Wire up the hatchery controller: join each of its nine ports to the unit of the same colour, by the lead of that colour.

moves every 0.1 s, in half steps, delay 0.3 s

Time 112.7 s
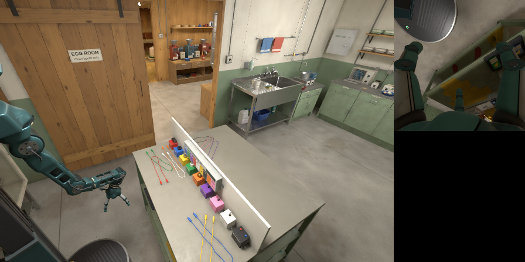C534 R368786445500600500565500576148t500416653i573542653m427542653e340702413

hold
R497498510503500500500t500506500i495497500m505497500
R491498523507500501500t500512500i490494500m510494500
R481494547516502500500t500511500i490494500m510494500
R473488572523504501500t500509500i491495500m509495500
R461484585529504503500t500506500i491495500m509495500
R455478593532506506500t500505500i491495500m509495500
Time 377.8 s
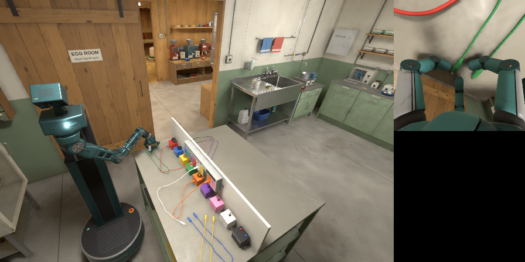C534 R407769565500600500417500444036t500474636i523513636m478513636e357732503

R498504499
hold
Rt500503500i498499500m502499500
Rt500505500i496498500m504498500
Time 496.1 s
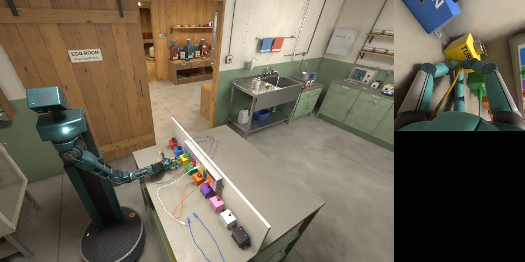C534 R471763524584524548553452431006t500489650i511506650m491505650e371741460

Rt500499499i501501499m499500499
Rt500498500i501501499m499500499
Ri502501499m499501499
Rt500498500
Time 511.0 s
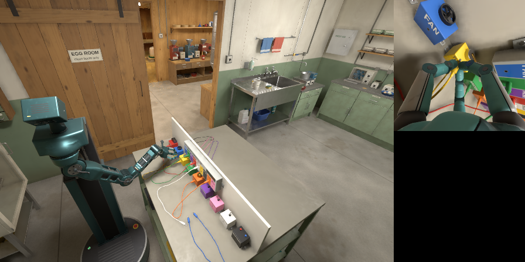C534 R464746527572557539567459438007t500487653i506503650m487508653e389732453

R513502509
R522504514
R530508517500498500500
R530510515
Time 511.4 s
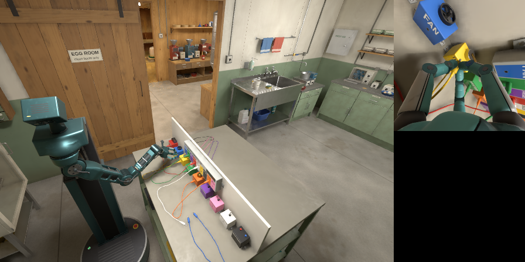C534 R465746528572557539567459438007t500487653i506503650m487508653e389731454

R524510512
R515508507
R507506504
R502506501
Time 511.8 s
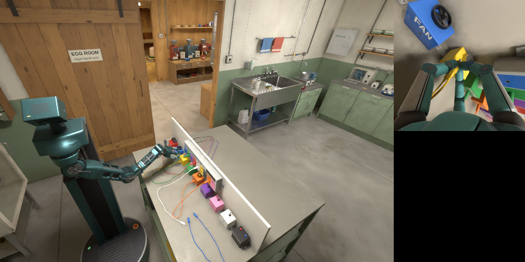C534 R471748531572557540567459438007t500487653i506503650m487508653e393727456

R500508500
R500510500
R500510500
hold
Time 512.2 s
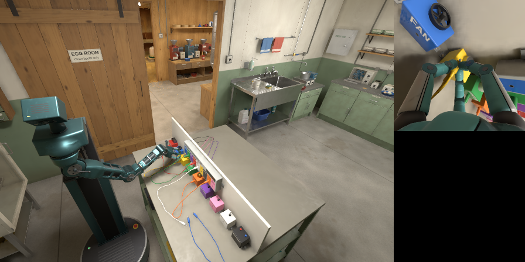C534 R472750532572557540567459438007t500487653i506503650m487508653e394726456

hold
hold
R500504500t500504499m505497498
R497508497t500501500m502499500
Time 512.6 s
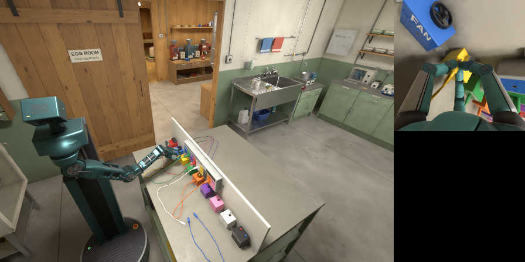C534 R472751532572557540567459438006t500487653i506503650m487507652e394727456

R494510498t500499500m499500500
R493514496t500498500i501501500m499501500
R493516496t500497500i502501500m498501500
R495514496t500498500i502501500m498501500
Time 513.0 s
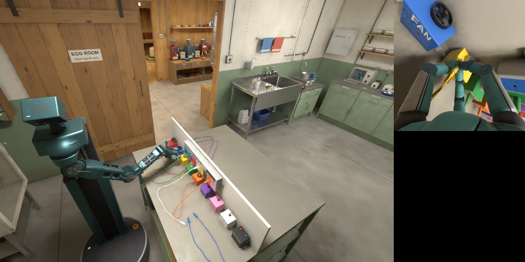C534 R471751532572556540567459438007t500487653i506503650m486508653e393727456

R497510497t500497500i501501499m497502500
Rt500498500
Ri498499498
Rm501500500
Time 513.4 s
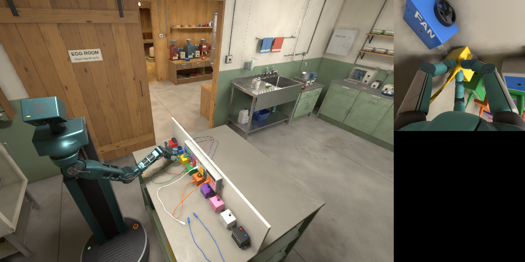C534 R470752531572557540567459438015t500483653i512507652m485509652e392728455

Ri496498498
hold
Ri495497498
hold
Ri495497497
Rt500503499i501500500m502499500
Rt500506499i502501501m505497500
R497502500i503502502
Rt500505500m505497500
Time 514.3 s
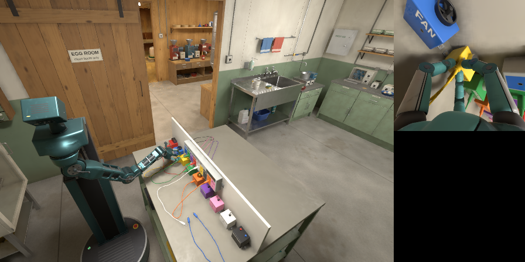C534 R470753531572557540567459438016t500483653i512507651m484509653e392729455

R500498500t500501499i499499499m503498498
Rt500507496i490494495m510494494
R500494500t500511494i485491492m515492491
R497492497i487492493
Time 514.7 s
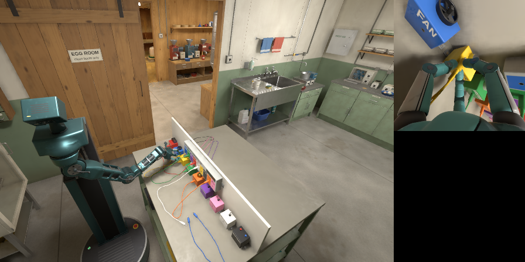C534 R470753531572557540567459438013t500487653i514508652m488507653e392729455

R493492496
R484490491m513493492
R475486486
R464490480
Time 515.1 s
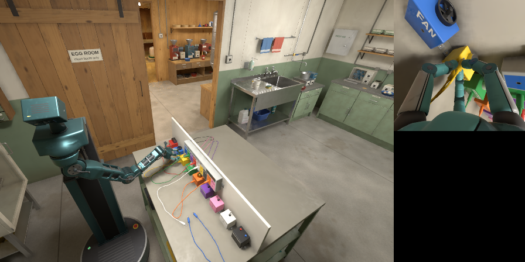C534 R469752531572557540567459438009t500488652i512507651m489506652e392729455

R459496478
R469498484
hold
hold
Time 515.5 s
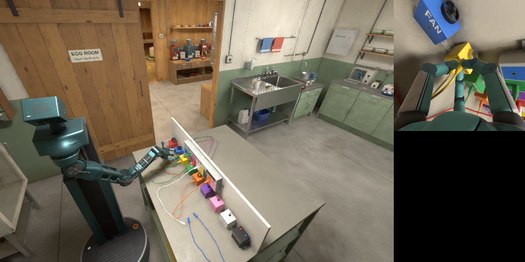C534 R463750527572557540567459438009t500488652i512507651m489506652e389732453

hold
R500500500
Rt500511494i487492492m514492492
R491490495t500518490i479487485m522487485
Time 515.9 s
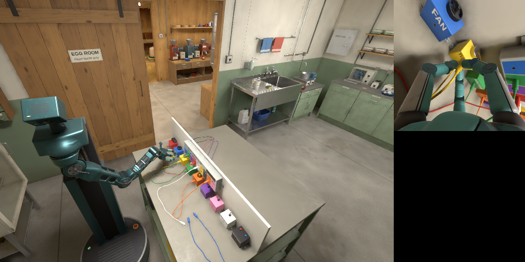C534 R461750526572557540567459438009t500488652i512507651m489506652e386735451

R481476489t500522486i474484480m527485479
R477458481m527485479
R478444473
R490426468501500498500t500522486i473484478m528484478
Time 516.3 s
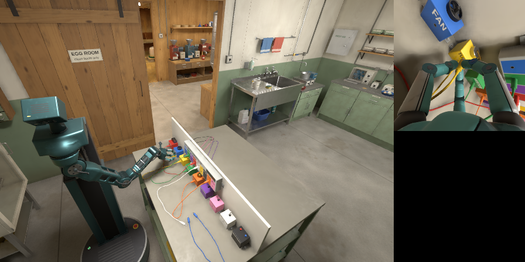C534 R459747525572557540567459438008t500489651i511507651m490506652e385735451

R507412464503500497500t500525483i470482474m532482474
R521408460504500495500t500528480i467480469m534480469
R530412455502500494500t500529479i466479467m536480467
R539434442502500494500t500528480i467480469m535480469
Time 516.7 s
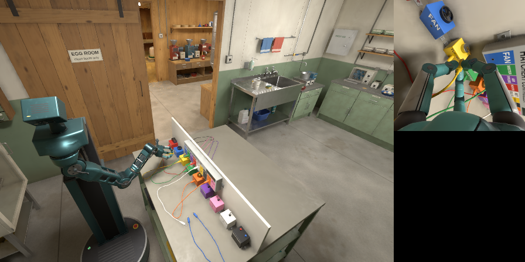C534 R457732518572556541567459438007t500489651i511506651m490506651e387734451

R548458428504502493500t500522486i472483477m529484477
R557482417505502491500t500520488i475484480m526485480
R562494411506500490500i475484480
R564500407506500490500i475484480
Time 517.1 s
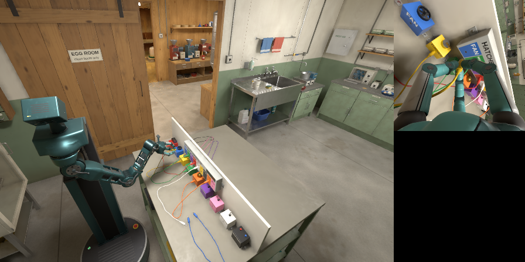C534 R465718507575551542565457437007t500489651i511506651m490506651e396730447

R564500407505500488500
R564502407505500488500
R564502407506502490500
R564506410506502490500
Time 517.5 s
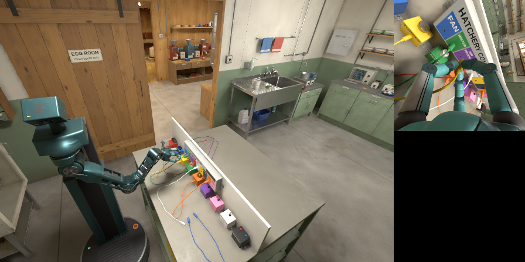C534 R479717487578544544561455435007t500489651i511506651m490506651e400731435

R562510411505500488500
R556522425505500491500
R548534441504502493500
R537544466i475484479
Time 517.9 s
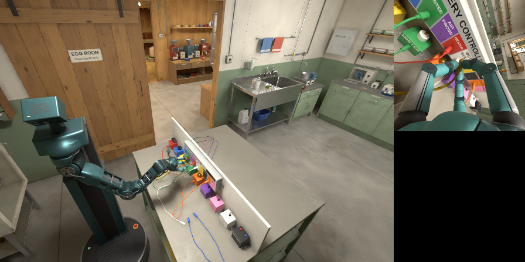C534 R491718471581536545558454433007t500489651i511506651m490506651e403731426

R526548488i475484479
R518540500500500500500t500521487i474484479
R513528506i475484479
R507514504i475484479
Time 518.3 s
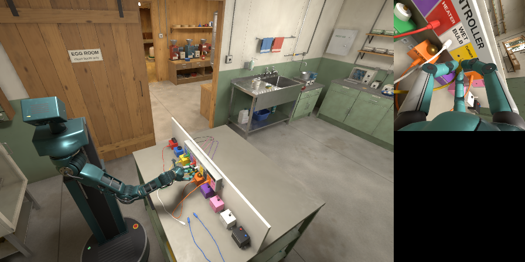C534 R501725460583532546556453432007t500489651i511506651m490506651e405730419

Ri475484479
R500500500i475484479m526486481
Ri475484479
Ri475484479
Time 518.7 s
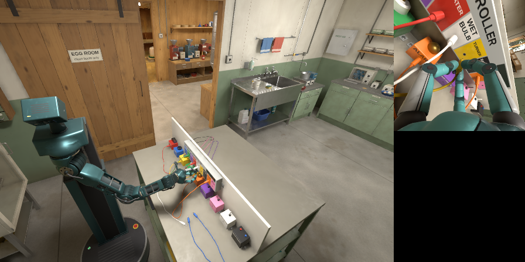C534 R503730461583532546556453432007t500489651i511506651m490506651e404730419

Ri475484479
Ri475484479
Ri475484479
Ri475484479
R503498503i475484479m526486481
R506498505500502500500i475483479m526486481
R511500509499504502500i475483479m526486481
R512500510499506502500i475483479m526486481
R514498512i475483479m526486481
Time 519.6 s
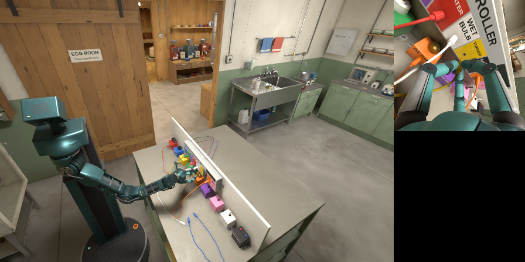C534 R503730461583532546556453432007t500489651i511506651m490506651e405730420

R513500509500502500500i475485481m528484479
R512498505500502500500
R509500505
R507498504
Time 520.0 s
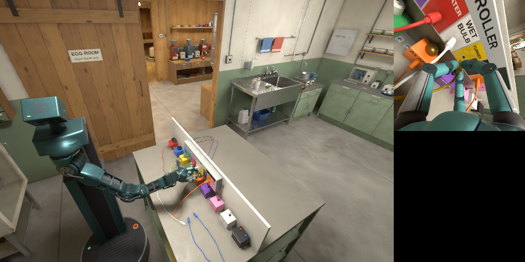C534 R506730463584533543554453430007t500489651i511506651m490506651e407728421

R509500505t500524484i471483476m531482474
Rt500527482i468482473m534481470
Rt500530479i465480468m536479465
hold
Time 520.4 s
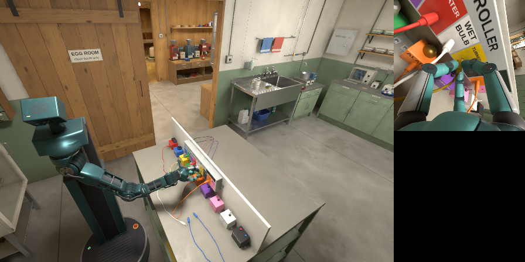C534 R507730464584533542554453430007t500489651i511506651m490506651e407727422

Rt500529479
Rm536479466
R509500505
R512500508
